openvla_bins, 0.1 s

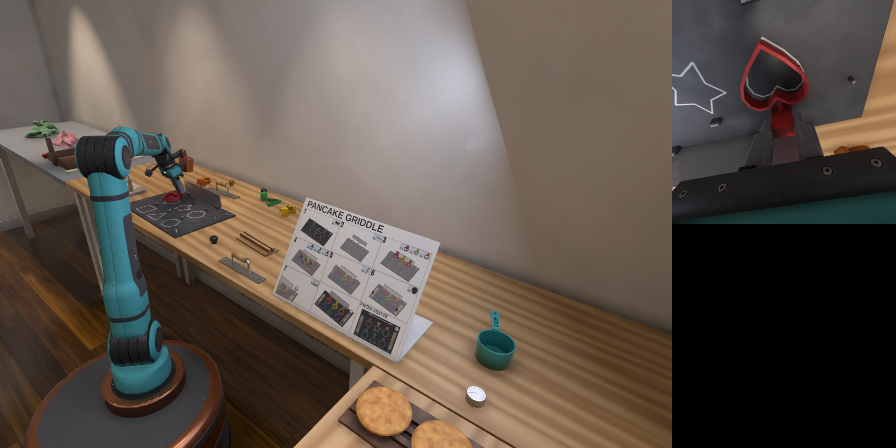R -697 -153 1763, 18 77 62, -75 -30 58, 25. Base. Camera 695, 3 -90 -43

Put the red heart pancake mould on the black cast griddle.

128 129 128 128 128 128 0 128 128 128
